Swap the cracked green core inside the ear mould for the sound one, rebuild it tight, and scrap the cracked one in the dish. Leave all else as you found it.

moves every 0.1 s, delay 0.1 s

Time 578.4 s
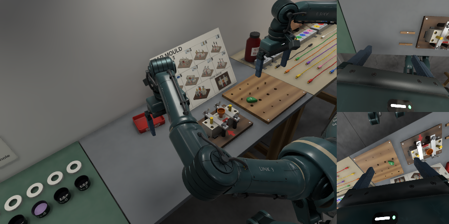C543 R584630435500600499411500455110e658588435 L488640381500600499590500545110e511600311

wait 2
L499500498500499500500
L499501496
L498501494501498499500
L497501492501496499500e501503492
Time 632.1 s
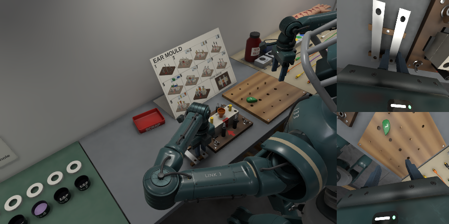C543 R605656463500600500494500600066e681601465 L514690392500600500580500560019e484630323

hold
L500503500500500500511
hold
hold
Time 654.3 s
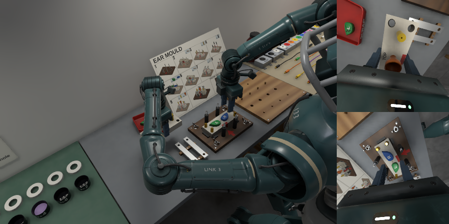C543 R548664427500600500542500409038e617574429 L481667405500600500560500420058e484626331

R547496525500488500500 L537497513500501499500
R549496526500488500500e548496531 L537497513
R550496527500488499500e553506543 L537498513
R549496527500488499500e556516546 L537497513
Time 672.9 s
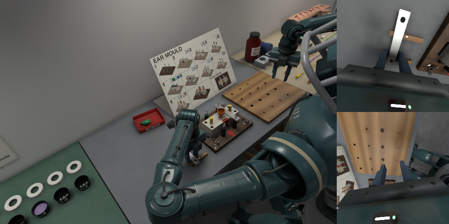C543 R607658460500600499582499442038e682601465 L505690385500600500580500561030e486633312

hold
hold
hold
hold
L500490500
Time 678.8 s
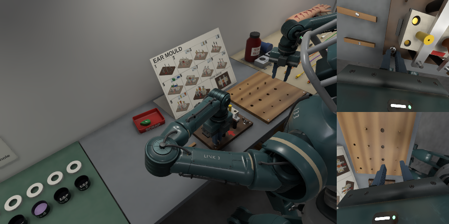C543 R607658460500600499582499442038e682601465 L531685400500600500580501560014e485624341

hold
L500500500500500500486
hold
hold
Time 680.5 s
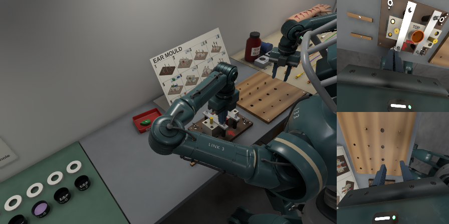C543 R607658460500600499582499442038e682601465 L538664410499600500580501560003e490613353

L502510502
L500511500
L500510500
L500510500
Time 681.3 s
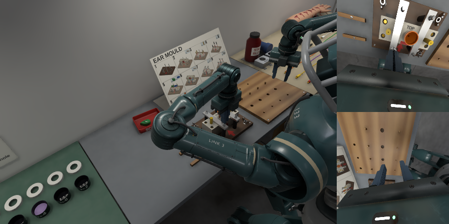C543 R607658459500600499582499442038e682601465 L539667411499600500580501560003e490614354

L500502499
hold
L501502500e501497500
L501502501
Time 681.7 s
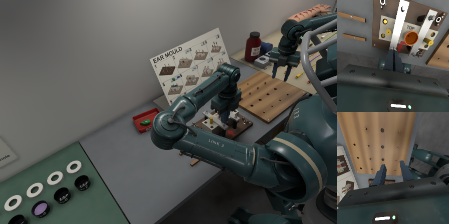C543 R607658460500600499582499442038e682601465 L539667411499600500580501560003e490614354

L500502502
L499502502
L498502501
L497502499
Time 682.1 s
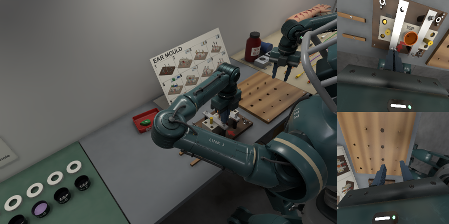C543 R607658460500600499582499442038e682601465 L539667411500600500580501560003e490613354

L498502498
hold
L500503498
L501505499
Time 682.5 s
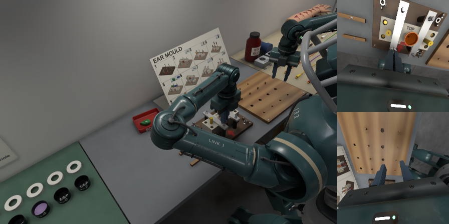C543 R607658460500600499582499442038e682601465 L539667411500600500580500560003e490613354

L501507499
L501510499
hold
L500510499499501499500
hold
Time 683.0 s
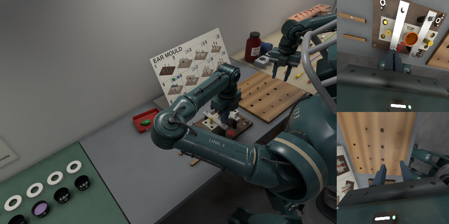C543 R607658459500600499582499442038e682601465 L539667411499600501580500560003e490613354

hold
L500506499
L501502499
L502502498
L502502497
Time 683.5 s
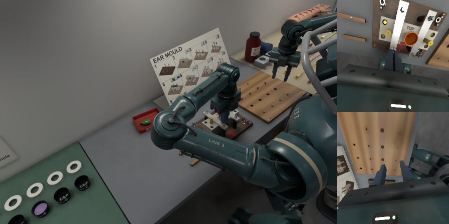C543 R607658460500600499582499442038e682601465 L539667411500600500580500560003e490614354

L502502499
L501502501
L500502503
L498502503
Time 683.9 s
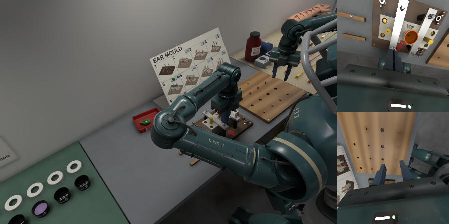C543 R607658460500600499582499442038e682601465 L540668411500600500580500560003e490614355

L496502501
L496502499
L497502497
L499502496
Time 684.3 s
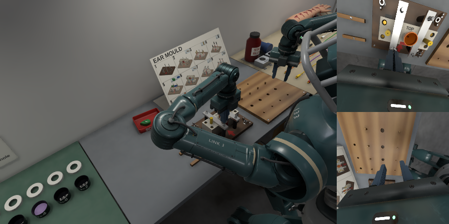C543 R607658460500600499582499442038e682601465 L539667411500600500580500560003e490614354

L500503498
L501505500
L501507500
L501510500
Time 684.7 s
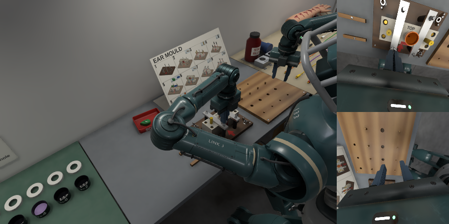C543 R607658459500600499582499442038e682601465 L539668411499600500580500560003e490614354

hold
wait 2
L501506500
L501502500
L502501498
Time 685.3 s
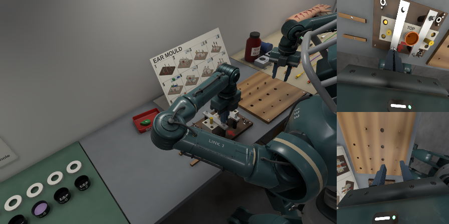C543 R607658459500600499582499442038e682601465 L539668411499600500580501560003e490614354

L503502497
L503502500
L502502503
L499501505
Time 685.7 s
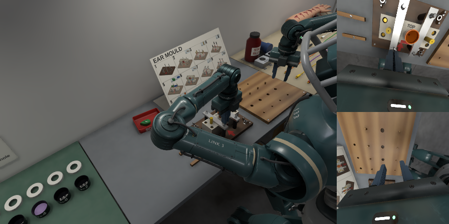C543 R607658459500600499582499442038e682601465 L540668410499600499580501560003e490614355

L497501506
L495501505
L494501503
L494501501
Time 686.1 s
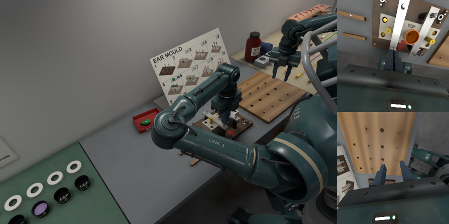C543 R607658459500600500582500442038e682601465 L540668410501600498580501559003e490614354

L496502499
L498503501
L499504502
L499507503
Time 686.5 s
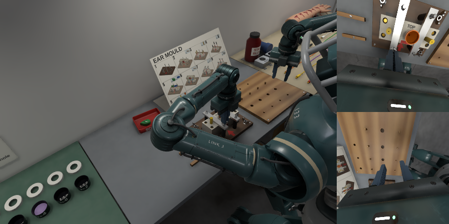C543 R607658460500600499582499442038e682601465 L540668410500600500580500560003e490614354

L499509503
hold
hold
L499504501e500498498
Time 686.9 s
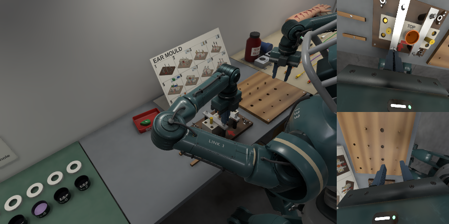C543 R607658459500600500582499442038e682601465 L540668410500600499580501560003e490614354

L500500499
L500499499
L501500500
L501502500
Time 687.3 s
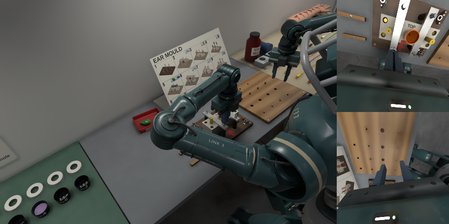C543 R607658460500600499582499442038e682601465 L540668410500600500580500560003e490613354

L500504500
L500506500
L500505500
L500503500
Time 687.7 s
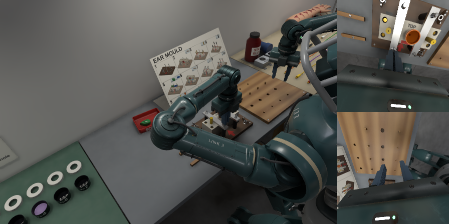C543 R607658460500600499582499442038e682601465 L540670410500600500580500560003e490614354

hold
hold
hold
L500500500500500500511
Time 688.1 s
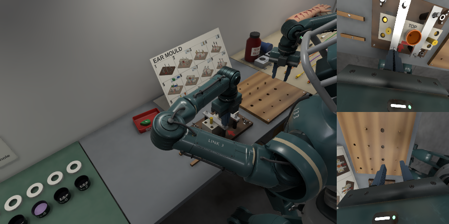C543 R607658460500600499582499442038e682601465 L540670410500600500580501560003e490614354

hold
hold
hold
L500497501
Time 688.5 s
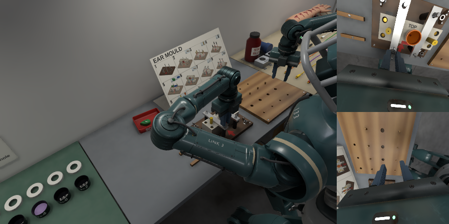C543 R607658460500600499582499442038e682601465 L540670410499600500580501560014e490614354

L500490503
L505489504500500500486
L515494503
L517503502
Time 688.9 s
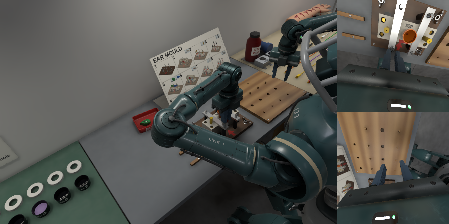C543 R607658460500600499582499442038e682601465 L543667411500600500580501560003e491612357

L510509500
L500510494
L492506486
L485502484
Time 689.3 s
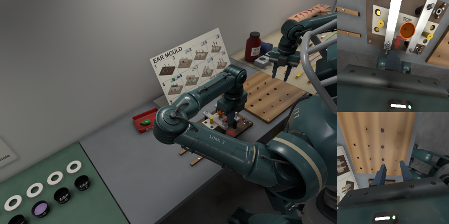C543 R607658460500600499582499442038e682601465 L544670409500600500580500560000e490614356

L479500489
L476500497
L480500511500499500500e498501495
L489501520e502499508
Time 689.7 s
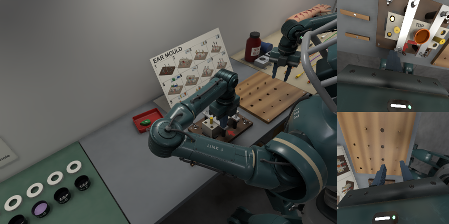C543 R607658459500600499582499442038e682601465 L537670407500600500580500559000e488616350

L500500524e506497519
L511500519e508496522
L520500513501500500500
L523500502
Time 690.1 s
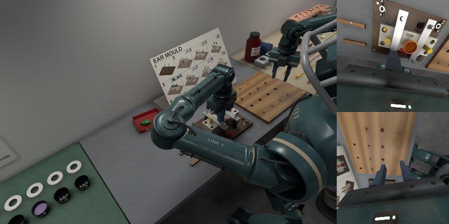C543 R607658460500600499582499442038e682601465 L537670415500600499580501560000e490615355

L520500489
L511500480
L501500476
L489500480
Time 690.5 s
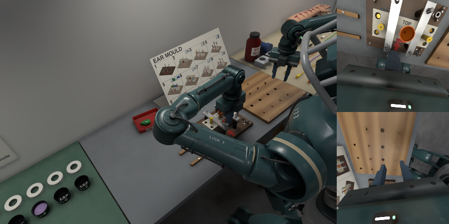C543 R607658460500600499582499442038e682601465 L544670409500600501580500560000e490614356

L480500487
L477501495
L479500509
L488500520
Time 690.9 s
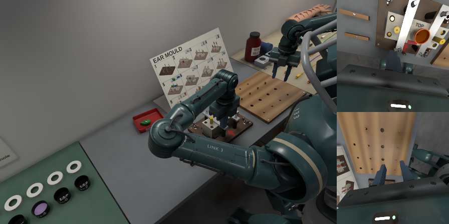C543 R607658459500600499582499442038e682601465 L536670408501600500580500560000e488616349

L499500524e506495519
L511500520
L520500513
L523500502
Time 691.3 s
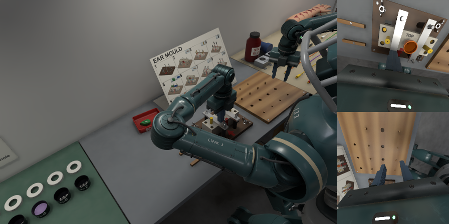C543 R607658460500600499582499442038e682600465 L539670415500600500580500560000e490615358

L520500489
L511500480
L501500476
L489500480
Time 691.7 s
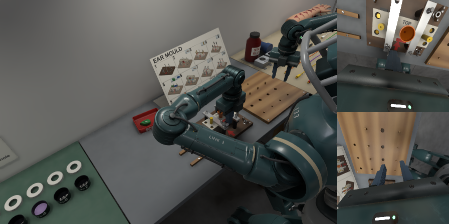C543 R607658460500600499582499442038e682600465 L544670410500600500580500560000e491614358

L480500487
L476501495
L478500509
L488501520e503498509
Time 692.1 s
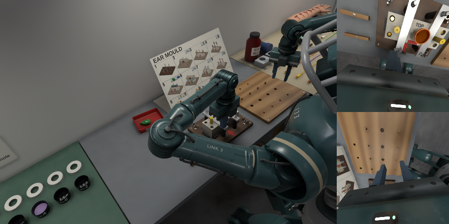C543 R607658459500600499582499442038e682600465 L536670408500600500580500560000e488617349

L500500524
L512500520
L520500513
L523500502
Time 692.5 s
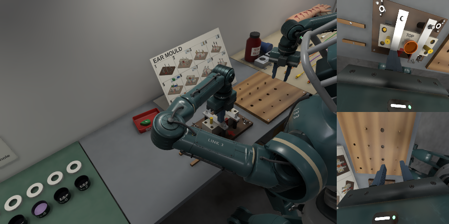C543 R607658460500600499582499442038e682600465 L539670415500600500580500560000e491615358

L520500488
L513500482
L506500482
L501496489
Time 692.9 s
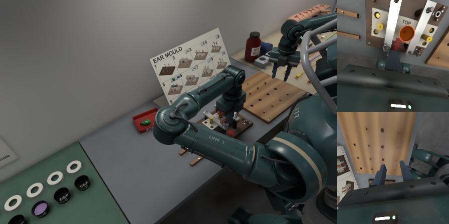C543 R607658460500600499582499442038e682601465 L544670410500600500580500560000e491614357

L500491496
L496488502500500500514
L488489507
L474493513
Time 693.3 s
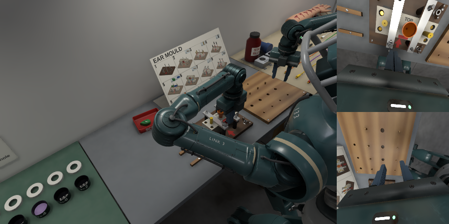C543 R607658460500600499582499442038e682601465 L542666410500600500580500560009e490613355

L460497520e496505491
L451500524e496507493
L447500526e497508498
L452509523e497510501
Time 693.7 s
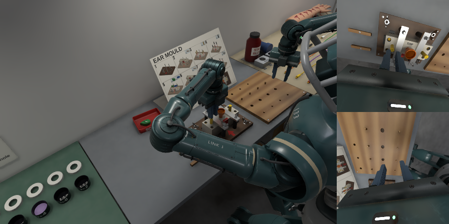C543 R607658460500600499582499442038e682601465 L523665420500600500580500560014e489616353

L461525519
L475534512
L489534506
L498525501
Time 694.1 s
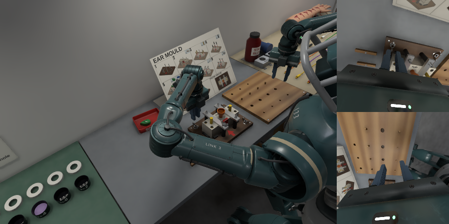C543 R607658460500600499582499442038e682601465 L511677425500600500580500560014e487622354

L501512500
hold
hold
hold
L501508500
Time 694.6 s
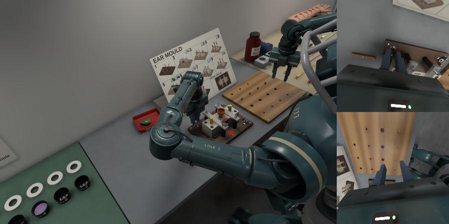C543 R607658460500600499582499442038e682601465 L512680425500600500580500560014e487624354

L501515500
L501514500
L500508500
L500503500
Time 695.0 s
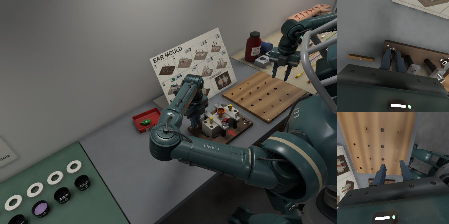C543 R607658460500600499582499442038e682601465 L512685425500600500580500560014e487626354

hold
L500500500500500500486
hold
hold
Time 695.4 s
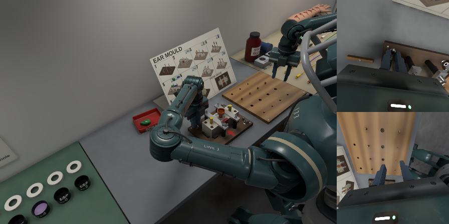C543 R607658460500600499582499442038e682601465 L512686425500600500580500560006e487626354

hold
hold
L500500500
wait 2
L500493500
L500484500e502490500
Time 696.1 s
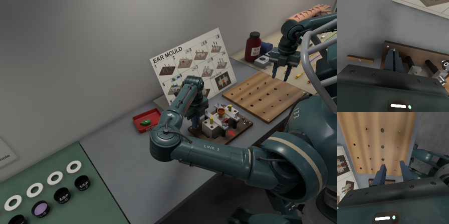C543 R607658460500600499582499442038e682601465 L512685425500600500580500560003e487626354

L500470500e503484499
L501460500e504482500
L508458503e506481505
L516464507
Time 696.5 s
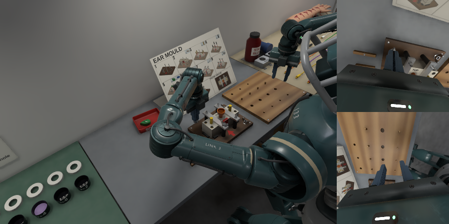C543 R607658460500600499582499442038e682601465 L512672425500600500580500560003e488619354

L525478512
L529492514
L522503510
L511507505
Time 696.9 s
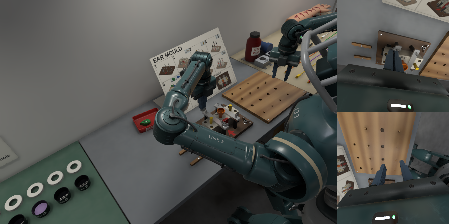C543 R607658460500600499582499442038e682601465 L523664430499600500580501560003e492615362

L503509501
L501510500
L500510500
L500509500
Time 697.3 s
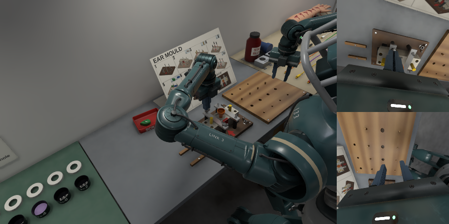C543 R607658460500600499582499442038e682601465 L524668431500600500580500560003e492617363

L500506500
L500502500
hold
hold
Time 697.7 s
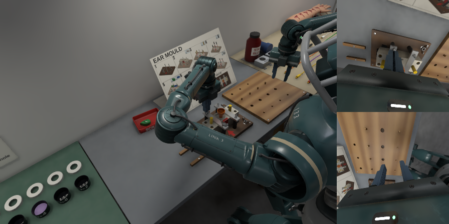C543 R607658460500600499582499442038e682601465 L524670431500600500580500560003e492618363

L500500500500500500511
hold
hold
hold
L501497500
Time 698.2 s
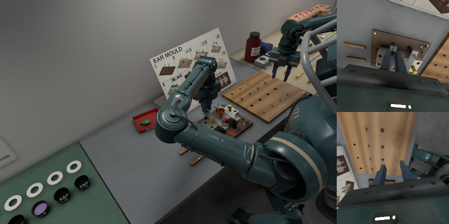C543 R607658460500600499582499442038e682601465 L524670431499600500580500560014e492618363

L502490500
L507489501500500500486
L516495502
L517502502e505496508
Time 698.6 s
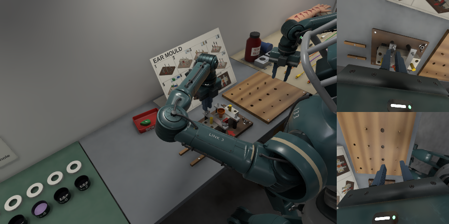C543 R607658460500600499582499442038e682601465 L526667431500600500580500560005e493616364

L510508501e502499504
L499510495e497503496
L492507486e492504485
L485502483e491503480
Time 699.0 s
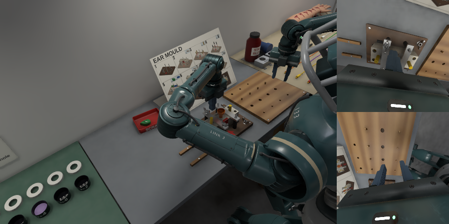C543 R607658460500600499582499442038e682600465 L529670430499600500580501560000e492616363

L479499488e492503482
L476500496e495503489
L480500511e500502502
L489500520e505500513
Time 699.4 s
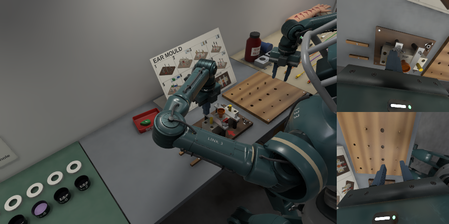C543 R607658459500600499582499442038e682601465 L521670426500600500580500560000e490618359

L500500524
L512501519
L520500512
L523500501
